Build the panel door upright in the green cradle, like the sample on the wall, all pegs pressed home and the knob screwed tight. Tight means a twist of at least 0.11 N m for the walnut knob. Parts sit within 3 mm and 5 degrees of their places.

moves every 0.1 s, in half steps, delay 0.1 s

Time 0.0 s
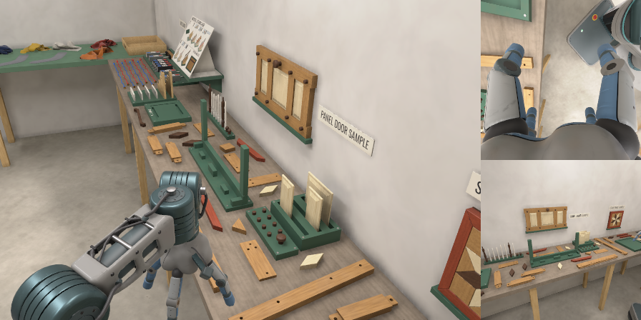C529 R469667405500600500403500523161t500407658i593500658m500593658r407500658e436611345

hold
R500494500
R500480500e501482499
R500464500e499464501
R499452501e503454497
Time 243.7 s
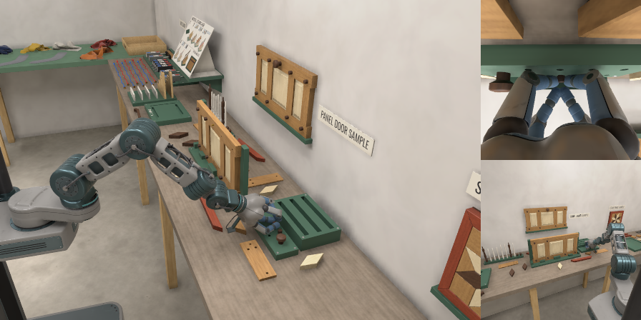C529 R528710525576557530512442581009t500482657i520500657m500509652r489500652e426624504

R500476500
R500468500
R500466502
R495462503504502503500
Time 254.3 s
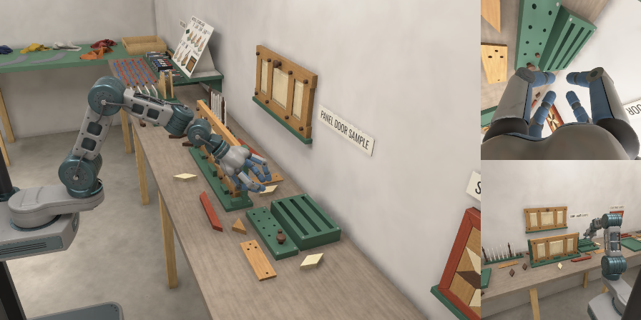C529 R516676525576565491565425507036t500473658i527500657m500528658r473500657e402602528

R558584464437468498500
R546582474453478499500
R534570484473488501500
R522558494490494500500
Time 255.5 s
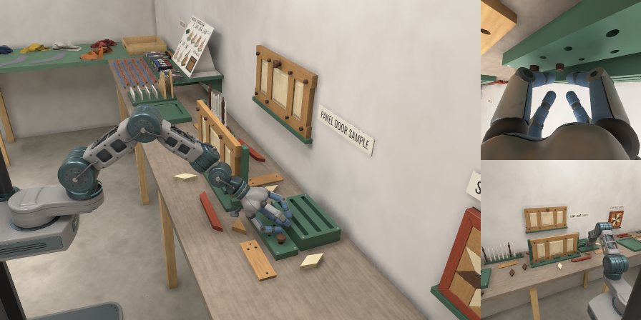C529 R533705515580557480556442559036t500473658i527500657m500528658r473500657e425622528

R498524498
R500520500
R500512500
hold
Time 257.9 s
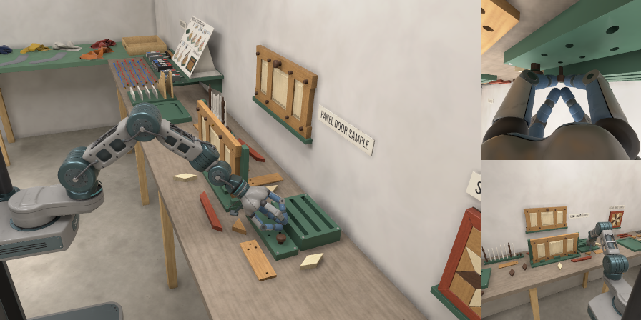C529 R532702515579558480557442558012t500480657i520500657m500511654r487500653e424622528

R481450515527516499500
R467444522545526500500
R456446530561536501500t500506497i490500495m500498498r502500499
R447454535569544501500t500508497i488500495m500496498r504500498
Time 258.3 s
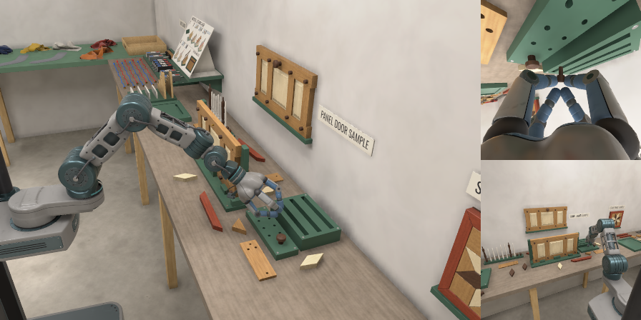C529 R527691519577562483563430533012t500480657i520500657m500511654r487500653e417614528

R443462540573548502500t500509496i486500493m500494496r506500497
R439468541572550506500t500510495i484500492m500492496r508500496
R435470543570552507500t500511494i481500490m500491494r510500494
R433472544570554509500t500513494i479500489m500489494r511500494
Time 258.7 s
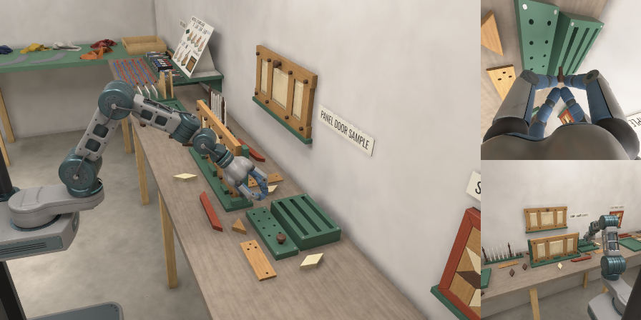C529 R514683527571570492565430471009t500481656i520500656m500509652r489500653e406605530

R430474546569554511500t500512494
R428474545567556511500i480500489
R426474547567556513500
R423472550566558517500
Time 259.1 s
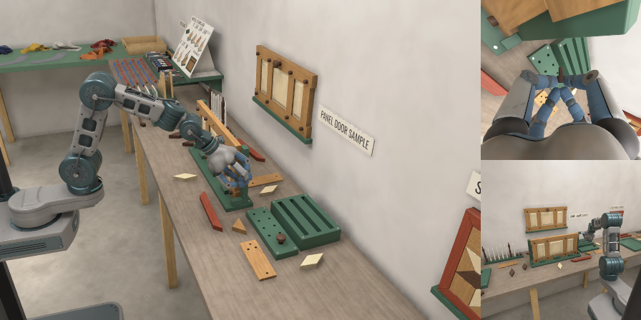C529 R499678537565576501545463419008t500481656i519500656m500508652r489500653e393599532

R421470550564558518500
R418470554561558520500
R422468556561558520500
R432468558557556521500
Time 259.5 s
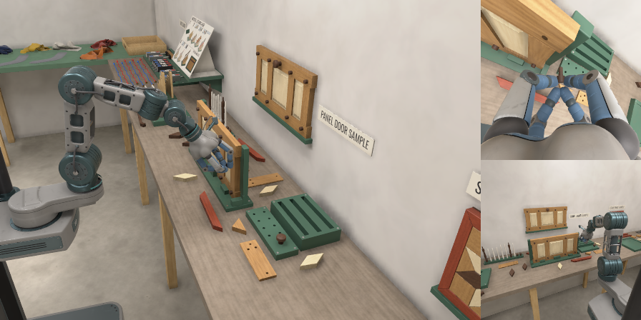C529 R481671549557581512507510401008t500481656i519500656m500508652r489500653e378595533

R461474556547546519500
R491480549536536513500
R518490534521520508500
R530496522
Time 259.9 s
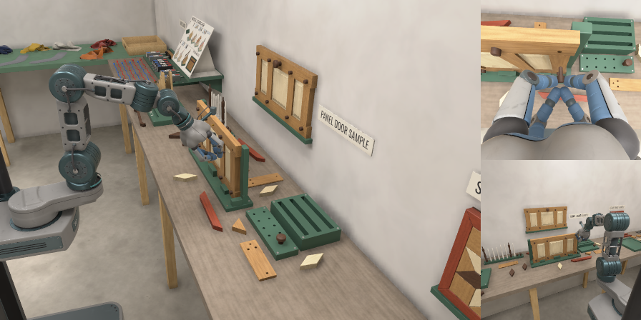C529 R475666560554582521474539412008t500481656i519500656m500508652r489500653e370595536

R522500510502500500500t500510496i483500491m500493496r507500496
Rt500505498i490500495m500499500r501500500
Rt500504499i492500497m500502501r499500501
Ri492500496r499500500
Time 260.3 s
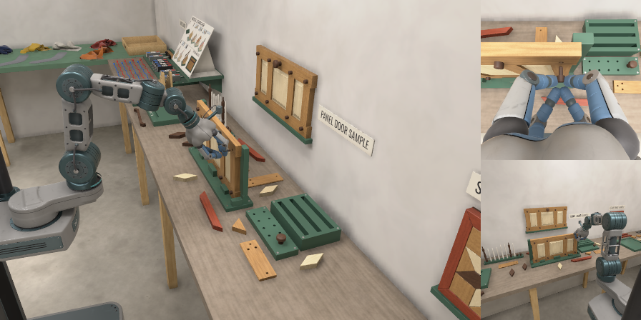C529 R478666562553582522473541413010t500480657i520500656m500509653r488500653e375595536

R502500500t500505498
R506498501m500499499r501500499
R511498504
R513500505
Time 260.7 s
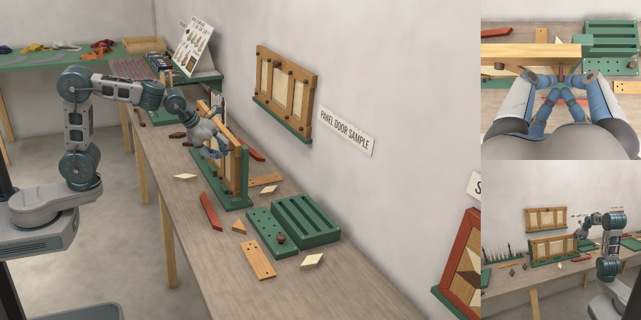C529 R479666562553582522473541413012t500480657i520500657m500511653r487500654e375595536

R511500504
hold
hold
R500500500
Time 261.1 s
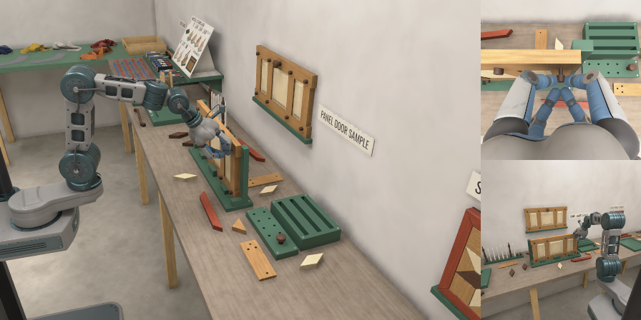C529 R481666563553582522473541413012t500480657i520500657m500511653r487500654e377596537

hold
hold
R506500503
R511500504
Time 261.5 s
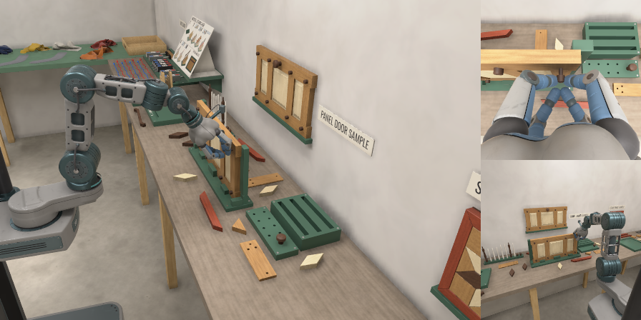C529 R481666563553582522473541413012t500480657i520500657m500511653r487500654e377596537

R513500507
R513500505t500506497i490500496m500498499r502500499
R509500504t500507497i488500495m500496498r505500498
Rt500509496i486500493m500494497r507500497
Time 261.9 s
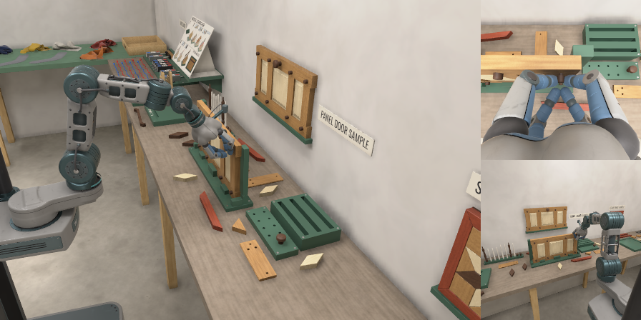C529 R483666564553582522473541413011t500481656i520500656m500510653r487500653e380596537

Rt500510496i484500492m500492496r508500496
Rt500511494i482500490m500491494r509500494
Rt500509496i485500493m500493496r508500496
R496500499t500503499i495500498m500498499r502500499
R487500495t500499500i501500500m500502500r498500500
R479500492t500497500i503500500m500504501r496500501
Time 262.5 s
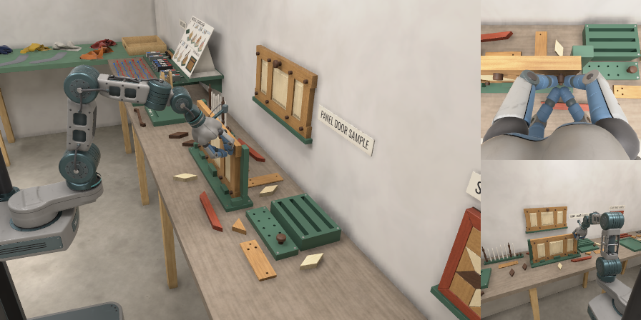C529 R483666564553582522473541413009t500481657i520500657m500509652r489500653e379596537

R479500492t500496499i504500499m500505500r495500500
R487500493i503500499
Rt500498500
R500500500500502500500t500498501i501500501m500507503r495500502
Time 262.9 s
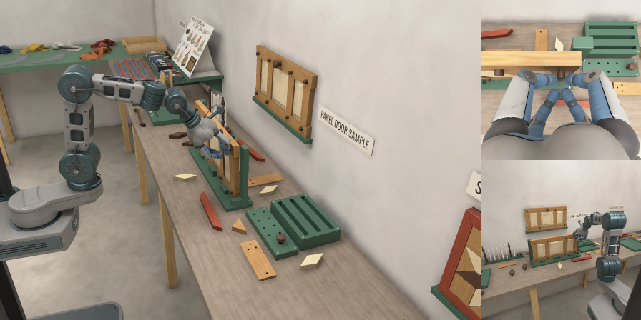C529 R480665563554582522473541413018t500476656i524500656m500514653r484500653e376595536

Ri501500501m500509503r493500503
R500500500i501500501m500510504r493500503
Rt500499500r494500502
Rt500504501i496500501m500499502r501500502
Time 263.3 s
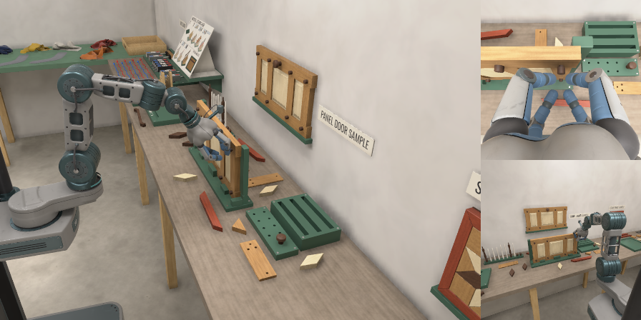C529 R480665563554582521472541413028t500475657i525500657m500521656r478500656e376595537

R502498500i496500500
R504496503t500504500i495500500m500496500
R506496503500498500500t500506500i494500500m500495500r505500500
R506496503t500506500m500495500r506500500
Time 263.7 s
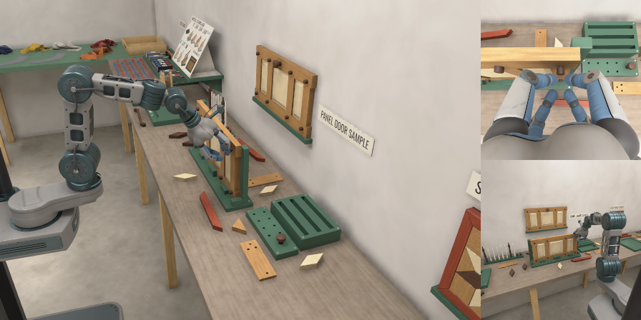C529 R480665563554582521472541413024t500478658i522500657m500521658r478500658e376595537

R504496501i495500500m500495500
R506496501t500506500i495500500m500495500r505500500
R509498504t500506500i495500500m500495500r506500500
R511500504t500506500i495500500m500495500r506500500
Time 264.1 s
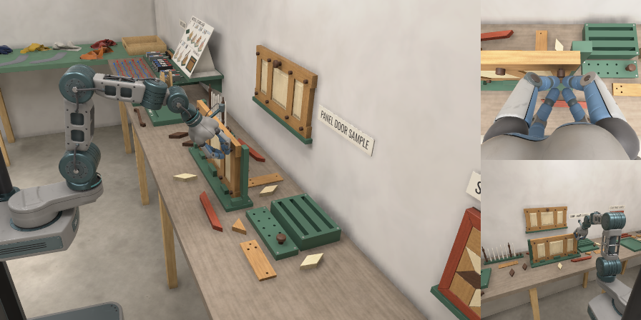C529 R481664563554582522473541413012t500485658i516500658m500516657r484500658e377595536

R513500505t500506500i495500500m500495500r506500500
R517500507500500500500t500506500i495500500m500495500r506500500
R519500508i494500500m500494500r507500499
R519500508t500504498i495500499m500495499r505500498
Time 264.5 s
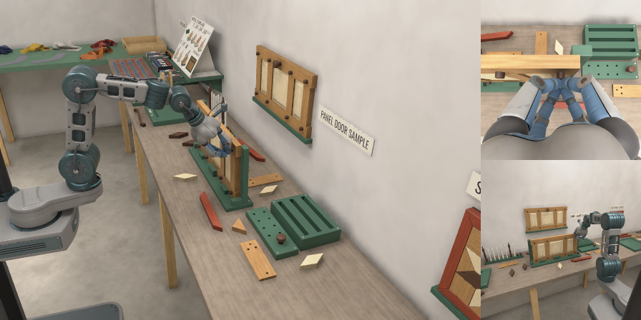C529 R483664564553582522473540413003t500490659i512500658m500512658r488500659e379596537

R526500511t500515491i481500489m500481489r521500488
R530500512t500524484i468500478m500467477r534500476
R534500515t500537471i452500455m500452454r550500453
R538500515
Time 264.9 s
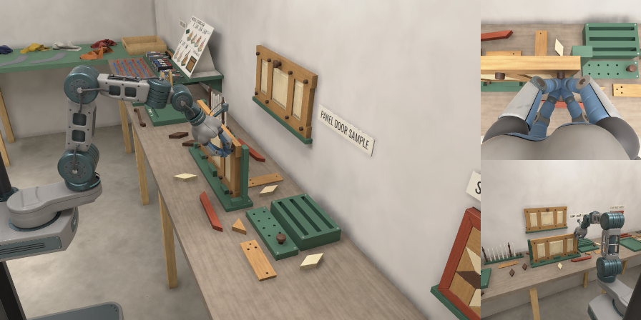C529 R483664564552583521472540413000t500490659i510500658m500509658r490500659e381596537

hold
hold
R523500508t500534474i455500459m500457459r545500458
R506500501t500516486i474500478m500476479r526500478
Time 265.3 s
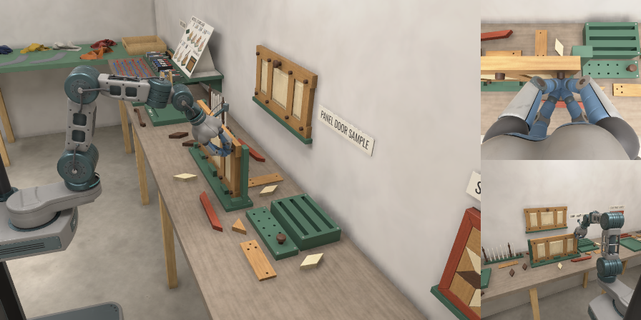C529 R483664564551583521472539413000t500491659i510500658m500508658r491500658e382596537

R485498493t500487498i506500495m500508496r493500495
R467496483t500479499i523500499m500525500r476500499
R455494467493496503500t500479502i523500502
R462498454486488508500t500485502
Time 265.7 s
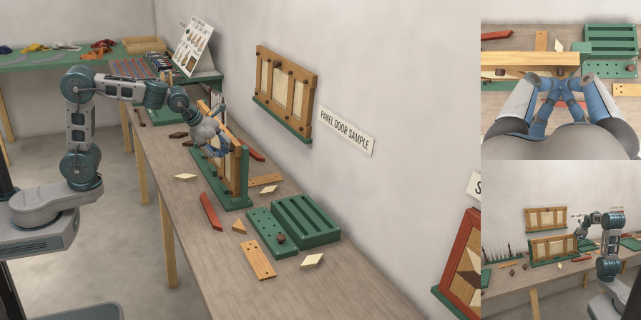C529 R480664562553582522473541413014t500482656i515500655m500515655r485500655e376595536

R489510431475478514500t500493500
R516522407466470520500
R534530397465464524500
R540534398469462523500r499500500
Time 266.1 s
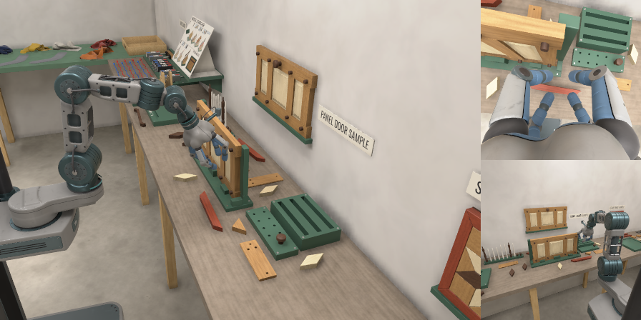C529 R476666548543589514484523404047t500467657i533500658m500533658r467500657e378595532

R536530405476466520500
R532524419481470517500
R524518439486476512500
R516514458491484506500
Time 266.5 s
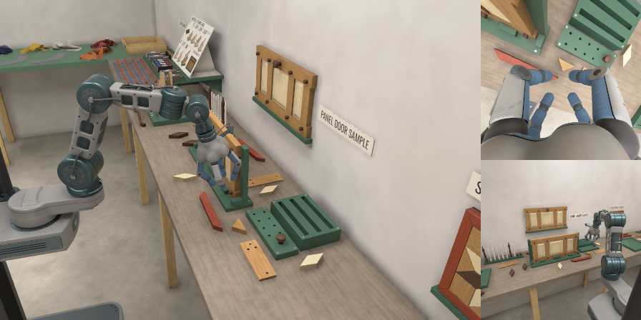C529 R484672527526596505508503400048t500466657i533500658m500533658r467500657e395600525

R508508479
R503502494
R500500500500500500500
hold
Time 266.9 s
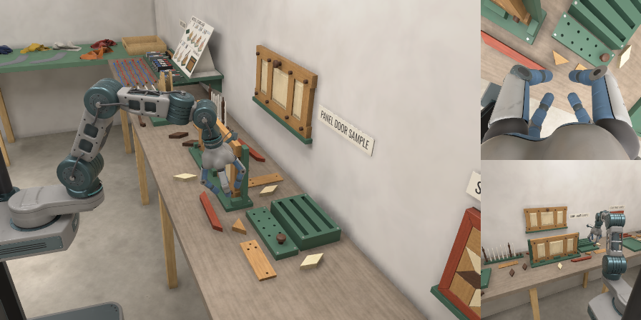C529 R486675521523597503515500401048t500466657i533500658m500533658r467500657e399601523

B501500500
B509500499
B523500499
B537500495
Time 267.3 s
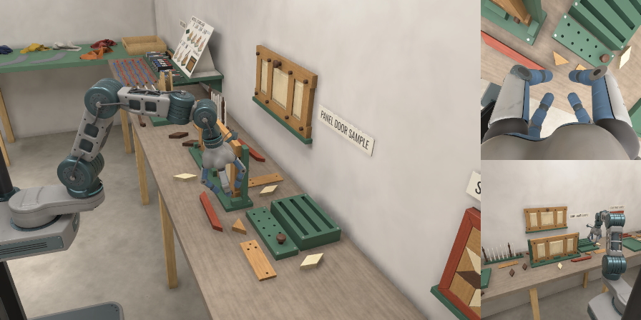C529 R487674523523597504516500401048t500466657i533500658m500533658r467500657e401601524

B547499490
B552499490
B552498491
B546498493
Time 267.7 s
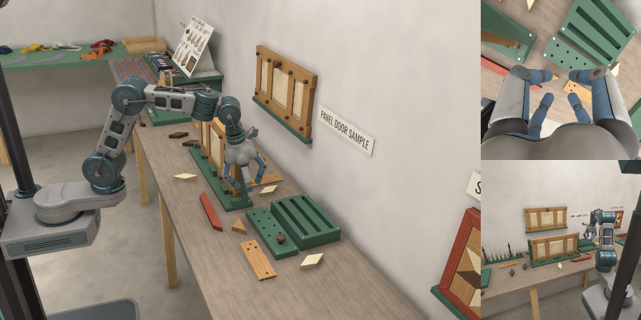C529 R506675530523597504516500401048t500466657i533500658m500533658r466500657e420601530

B535498495
R496496499 B521498498
hold
hold
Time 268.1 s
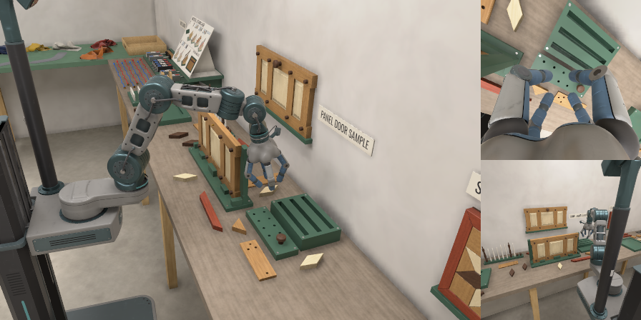C529 R522675532522597503515500401048t500466657i533500658m500533658r467500657e435601534

hold
hold
hold
hold
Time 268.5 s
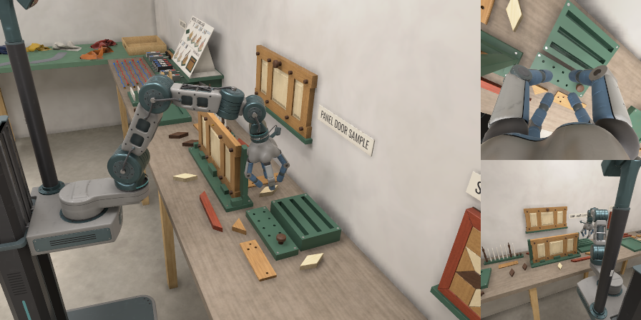C529 R521674532523597503515500401048t500466657i533500658m500533658r467500657e435601533

hold
hold
hold
R507510483497490504500 B500500500
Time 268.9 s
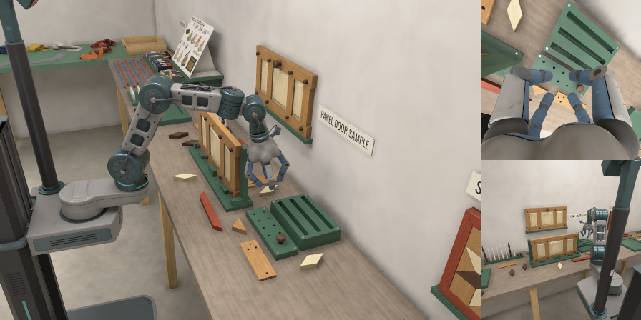C529 R521674532523597503515500401048t500466657i533500658m500533658r467500657e435601534

R515522464494480509500
R523536441491468515500
R528546426490458519500
R533558411490448519500
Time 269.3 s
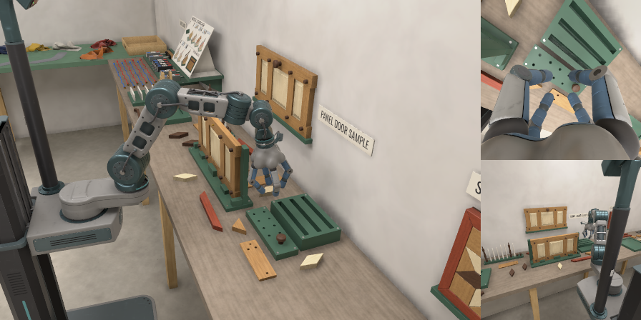C529 R524679525516599502529497404048t500466657i533500658m500533658r466500657e442605530

R535566403492444519500
R526566417495450515500
R517564442498462510500
R510554471499478504500
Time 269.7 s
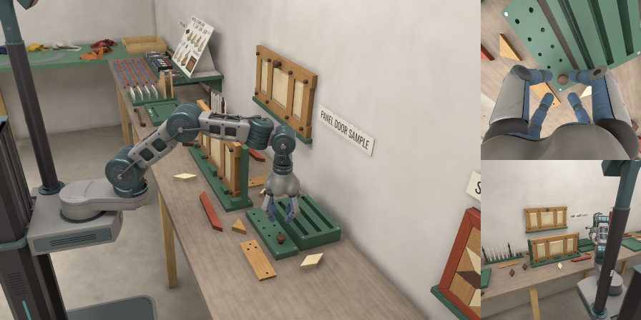C529 R530692506502600500563499422048t500466657i533500658m500533658r466500657e458619518

R504544491
R500526498
R500508500
hold
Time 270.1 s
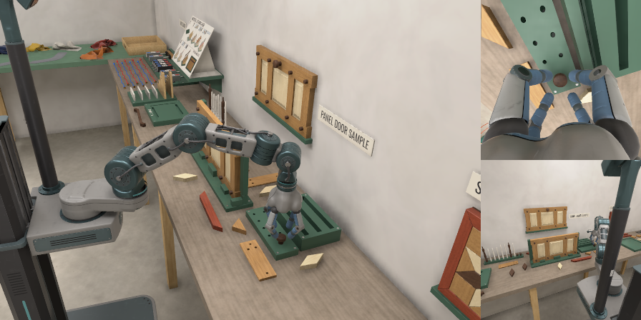C529 R531702502500600500570500429048t500466657i533500658m500533658r467500657e462624515

hold
R498510500
R498520500
R498524500
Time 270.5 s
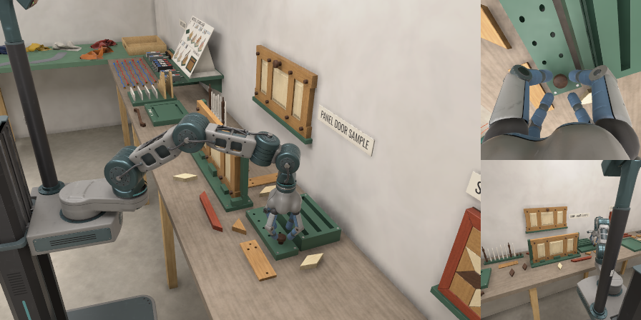C529 R531703502500600500570500429048t500466657i533500658m500533658r467500657e461624515

R498524500
R500522500
R500520500
R500512500
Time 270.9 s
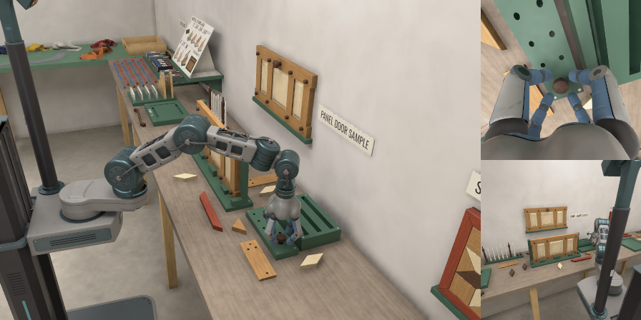C529 R531708502500600500570500429048t500466657i533500658m500533658r467500657e462625515

hold
hold
Rt500504500i494500500m500495500r505500500
hold
Rt500504500m500495500
